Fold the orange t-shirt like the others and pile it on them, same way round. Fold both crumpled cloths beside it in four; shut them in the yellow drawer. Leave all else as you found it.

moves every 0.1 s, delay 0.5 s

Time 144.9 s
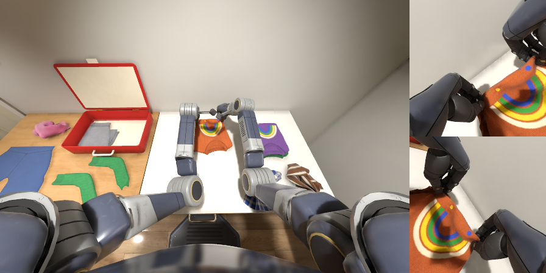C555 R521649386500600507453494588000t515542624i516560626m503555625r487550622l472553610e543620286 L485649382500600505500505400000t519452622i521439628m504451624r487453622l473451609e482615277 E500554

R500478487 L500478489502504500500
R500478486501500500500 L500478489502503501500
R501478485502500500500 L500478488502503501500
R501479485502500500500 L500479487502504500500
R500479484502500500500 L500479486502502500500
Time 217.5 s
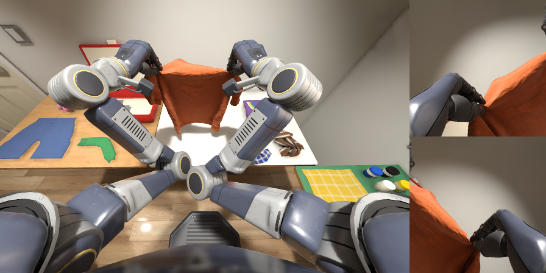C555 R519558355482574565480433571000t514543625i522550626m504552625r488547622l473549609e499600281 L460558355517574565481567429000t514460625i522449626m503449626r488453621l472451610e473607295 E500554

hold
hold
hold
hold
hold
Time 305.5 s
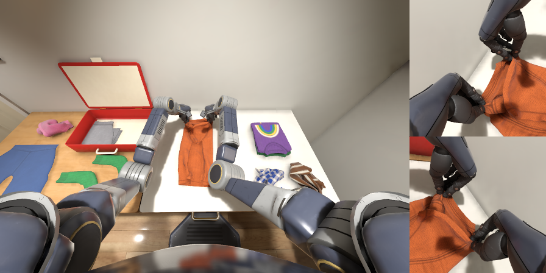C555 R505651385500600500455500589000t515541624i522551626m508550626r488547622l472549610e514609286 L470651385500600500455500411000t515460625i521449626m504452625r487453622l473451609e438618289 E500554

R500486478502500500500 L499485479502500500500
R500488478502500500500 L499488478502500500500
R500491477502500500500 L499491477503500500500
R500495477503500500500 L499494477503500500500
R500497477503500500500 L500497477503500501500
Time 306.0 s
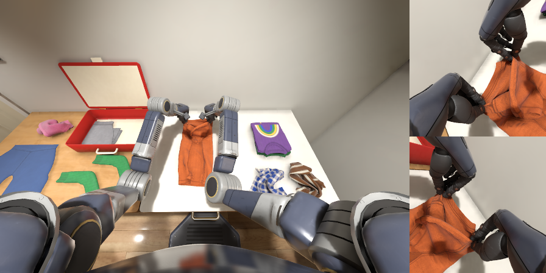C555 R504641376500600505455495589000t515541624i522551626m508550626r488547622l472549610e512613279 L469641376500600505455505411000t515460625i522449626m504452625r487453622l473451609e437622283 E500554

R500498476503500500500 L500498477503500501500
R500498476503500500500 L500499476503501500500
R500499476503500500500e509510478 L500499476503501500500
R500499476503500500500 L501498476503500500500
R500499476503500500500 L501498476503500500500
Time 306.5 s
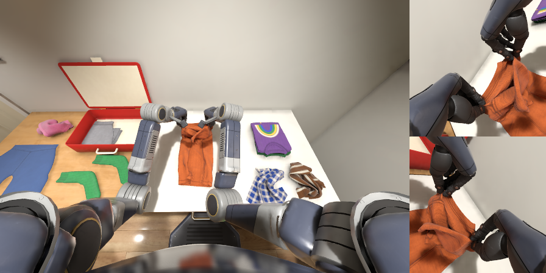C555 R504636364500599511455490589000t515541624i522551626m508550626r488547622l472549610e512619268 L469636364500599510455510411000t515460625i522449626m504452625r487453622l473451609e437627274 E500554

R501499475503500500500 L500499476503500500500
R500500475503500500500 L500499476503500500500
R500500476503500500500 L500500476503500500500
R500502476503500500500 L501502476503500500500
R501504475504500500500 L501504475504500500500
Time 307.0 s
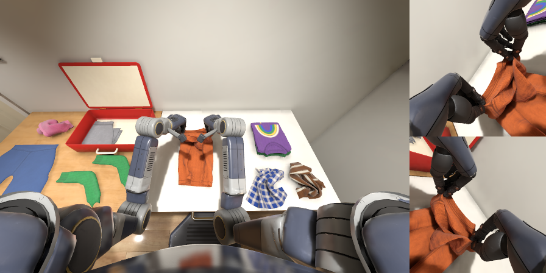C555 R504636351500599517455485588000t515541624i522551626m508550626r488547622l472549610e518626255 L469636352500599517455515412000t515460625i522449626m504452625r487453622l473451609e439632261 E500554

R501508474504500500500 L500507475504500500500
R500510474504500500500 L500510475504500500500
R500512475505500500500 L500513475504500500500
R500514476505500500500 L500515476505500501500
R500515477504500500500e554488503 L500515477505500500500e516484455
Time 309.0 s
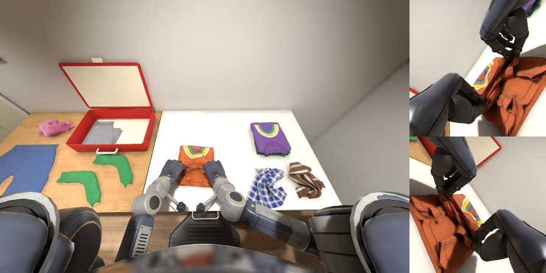C555 R503656311500591542455462581000t515541624i522550626m508549626r488547622l472549610e589623239 L468656312500591542455538419000t515460625i522449626m504452625r487453622l473451609e450615194 E500554

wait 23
R500501499 L500501499499500500500
R500503498499500500500 L500503498498500500500
R500504498498500500500 L500504497498500500500
R500504498497500500500 L500504497498500500500
R500504497 L500504497498500500500
R500503497498500500500 L500503498498500500500
L500502498
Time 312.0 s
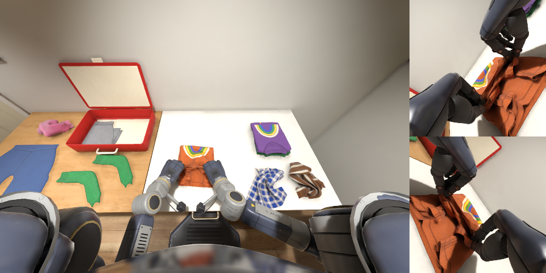C555 R503656311500591542455463581000t515541624i522550626m508549626r488547622l472549610e588623239 L468657312500591542455537419000t515460625i522449626m504452625r487453622l473451609e450615194 E500554

hold
hold
hold
hold
Rt503526487i498483492m497493495r499504500l499504500 Lt504471485i498517492m501505496r500496500l499496501
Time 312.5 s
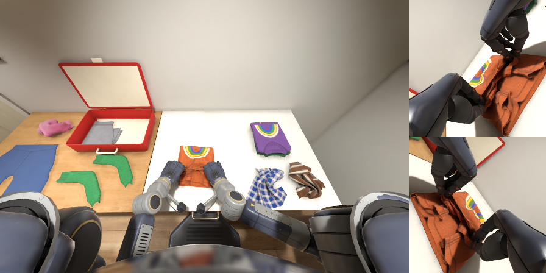C555 R503659310500592538454466582000t515541624i522550626m508549626r488547622l472549610e588623239 L468659311500592538455534418000t515460625i522449626m504452625r487453622l473451609e451615194 E500554

Rt501505497i499501499m497505499r499513501l498513501 Lt501493496i499497500m500491500r499487501l498487501
Rt500486501i500516500m498516500r500517500l499521501 Lt500513500i500485500m500478502r500481501l499480501
Rt501482501i501518500m499515500r500519501l501519499 Lt500518500i500483500m501482500r500482500l500484500
Rt501479501i500519499m499515499r501511499l502511499 Lt500520501i500481499m501485499r501489499
Rt500490501i500509500m499508500r500507500l501505499 L500500500t500510500i500491499m500494499r501494499l501494499
Rt500498500i500502500r500503499 Lt500502500i500498499m500497500
Rr500502500 Li500502500
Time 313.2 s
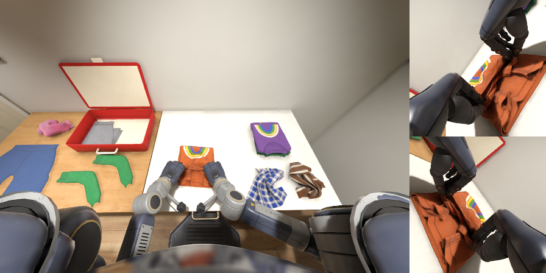C555 R503659310500593538454466582000t514541623i520553626m505553625r487554622l471557610e588623239 L468659311500593538455534417000t515459623i521446626m503448625r487445622l471444610e451615194 E500554

hold
hold
R500495499 L499494498
R500490498e501500503 L498489496
R502488498e502499503 L497488496
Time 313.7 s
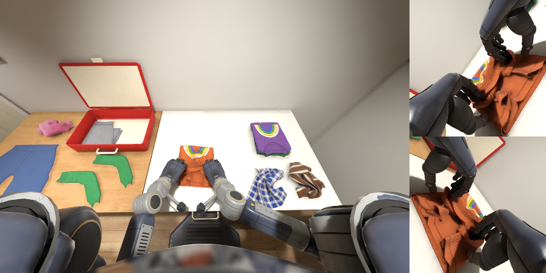C555 R503659310500593538454466582032t515523624i521570626m504570625r487570621l472573609e588623239 L468659311500593538455534417032t515477624i521429625m504430625r488430622l472428609e451615194 E500554

R503487498e502499501 L497488498
R503487499e502498500 L497487499
R505487500499500500500 L495487500499500500500
R508487503496497500500 L492486504496503499500
R512487506494494501500 L488486508494507499500
R517486512493492502500 L483486512493508498500
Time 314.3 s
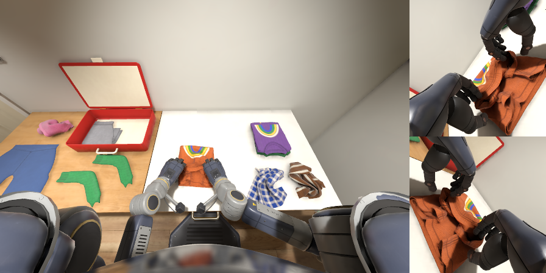C555 R503655310500593538454466582032t515523624i521570626m504570625r488570622l472573609e589623240 L467655310500593538455534417031t515476624i521430625m504430625r488430622l472428609e452614193 E500554

R523485517492492502500e513491501 L478486517492508498500
R528485522492492502500e511492503 L474485522492508498500
R532485526492492502500e508494505 L470485525492508498500
R535486528492492502500 L466485527492508499500
R535486528493493502500 L466486527492507499500
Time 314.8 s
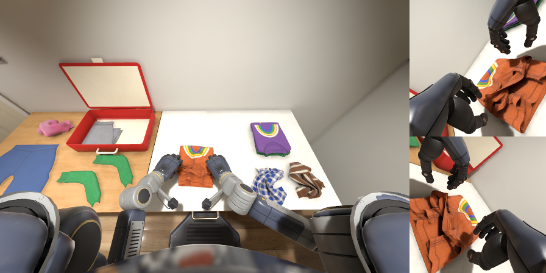C555 R507649311498594533451470582032t515523624i521570626m504570625r488570622l472573609e592621239 L464648311502594533451530418031t515476624i521430625m504430625r488429622l472428609e450619199 E500554

R522489518496496502500 L478490517495505499500
R507494506
R500498498
hold
hold
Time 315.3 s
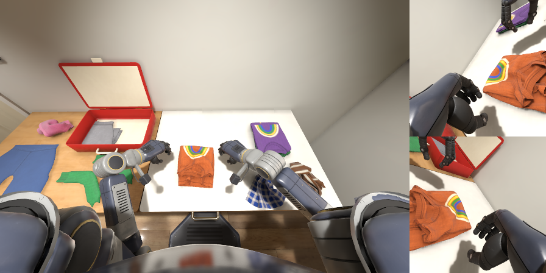C555 R523641323491598517440481577032t515523624i521570626m504570625r488570622l472573609e599616243 L449641323510598518440520423031t515476624i521430625m504430625r488429622l472428609e448633233 E500554

hold
L500500501
R499500499 L500500501
R499500499
hold
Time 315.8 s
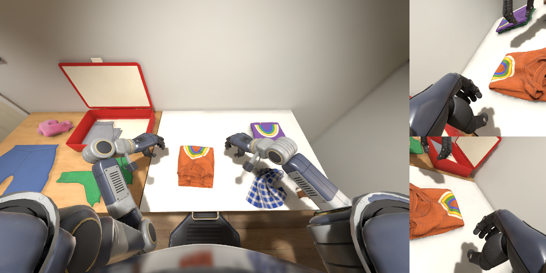C555 R529638327489598513437482576032t515523624i521570626m504570625r488570622l472573609e603612247 L444638327511598513437518425031t515476624i521430625m504430625r488429622l472428609e446634245 E500554

hold
R483508490499503498500t500502500i500498500m500499500r500497500l500497500 L517508491498496501500t500498500i500501500r500503500l500502500
R467516481497506497500t501509498i500495499m500497499e461534494 L533516483497493502500t501490498i500505499m500502499
R462517478496507498500t500503500i500498500m500499500r500498500e446541487 L537517481497493503500t500498500i500501500m500501500l500502500
R466515480496508498500t501509498i500495499m500497499e447532485 L533516483497493503500t501490498i500506499m500503500
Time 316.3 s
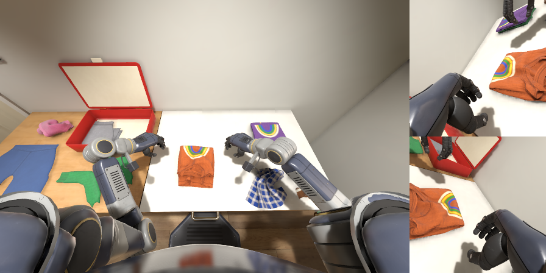C555 R528638327489598513437482576032t515523624i521570626m504570625r488570622l472573609e603612247 L444638327511598513437517425031t515476624i521430625m504430625r488429622l472428609e446634246 E500554

R472515485497508497500t500499500i500499500m500500501e457521488 L527516486496492502500t499503502i500500501
R478515489497507497500t499497501i500501500e468514492 L521516489496492502500t500497500i500502500m500501500
R483515491497505497500e477509495 L516515491497495502500t499505501i500498500m500501500
R487515492497503498500e484505495 L512514491498497502500
R489514493497502499500e488503495 L509514492498498501500i500498500
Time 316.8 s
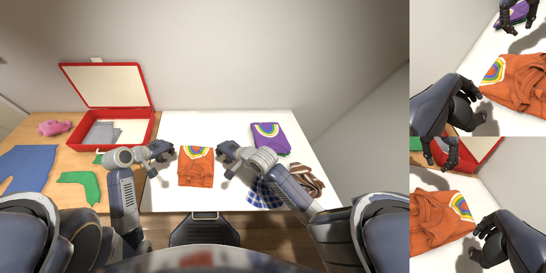C555 R516645320492599509444488582024t516529623i521567625m504568625r488568622l472570609e589623244 L456644321507599510443512419024t516471623i521433625m504431625r488432622l472430609e446633233 E500554

R491513493498502499500e492503498 L508514493497498501500
R493512495498502498500e494502500 L506513495497498501500
R496510497497502498500e495501501 L504510497498498501500
R498509498e498500501 L502508498499499501500
R500508499 L500507499
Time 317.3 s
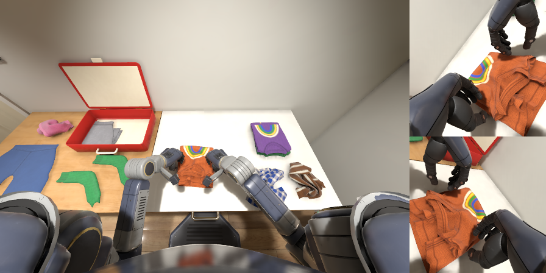C555 R506653315498600504452496588027t515526624i521567625m504568626r488568622l472570609e573631239 L466653316502600504452504412024t515472624i521433625m504433625r488432622l472430609e444631221 E500554

R501507499 L500506499
R500505499 L500506499
R500505499 L500506499
R500505499 L500505499
R500503500 L500503499
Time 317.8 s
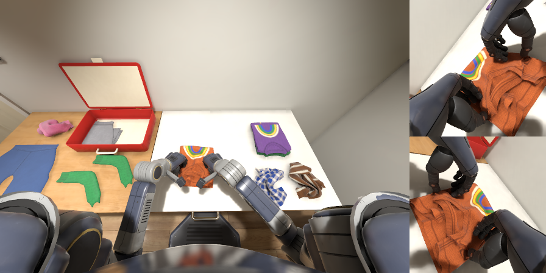C555 R503660313500600500454500589027t515526624i521567625m504568626r488568622l472570609e570631239 L468659314500600500454500411025t515473624i521433625m504433625r488432622l472430609e443630219 E500554

R500502500m500499499 L500502499
hold
Lt500501500
Li501500501
Rt500501500
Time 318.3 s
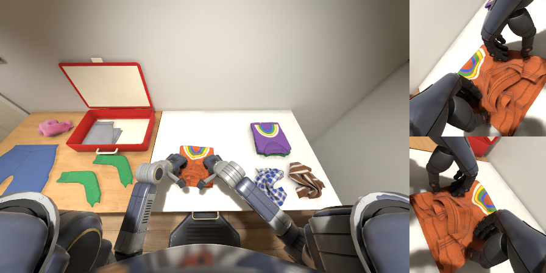C555 R503663313500600500454500589027t515526624i521567625m504568626r488568622l472570609e571631239 L468663314500600500454500411025t515473624i521433625m504433625r488432622l472430609e443630218 E500554

hold
Rt500505500i500496500m500496500r500495500l500494500 Lt500496501i500506500m500504501r500505500l500505500
Rt500505500 Lt500496500i500507499
Rt500505500i500496500r500495500l500494500 Lt500495500i499507499m500505500r500505500l500505500
Rt500505500i500495500m500496500r500495500l500494500 Lt500495500i500506500m500506500r500505500l500505500
Rt500505500m500496500r500495500l500494500 Li500505500m500506500r500505500l500505500
Rt500505500i500495500m500496500r500495500l500494500 Lt500495500i500505500m500505500r500505500l500505500
Rt500506500i500494500m500495500r500495500l501494500 Lt500494500i500507500m500506500r500505500l501505500
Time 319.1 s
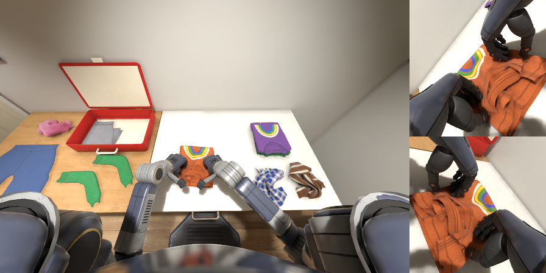C555 R503663313500600500454500589022t515528625i521566625m504565625r488566622l472567610e571631239 L468663314500600500454500411022t515472625i521435626m504435625r488435622l472432609e443630218 E500554

Rt500506500i500494500m500495500r500495500l500494500 Lt500494500i500506500m500506500r500505500l500505500
Rt500506500i500494500m500495500r500495500l500494500 Lt500493499i500507499m500506499r500505500l500505500
Rt500507499i500493499m500494499r500495500l500494499 Lt501492499i500508498m500506499r500506500l500505500
Rt500508499i500493499m500494499r500495500 Lt501492499m500506499r500506500l500505500
Ri500493499m500494500r500494500 Lt501497499m500505500r500505500l500506500
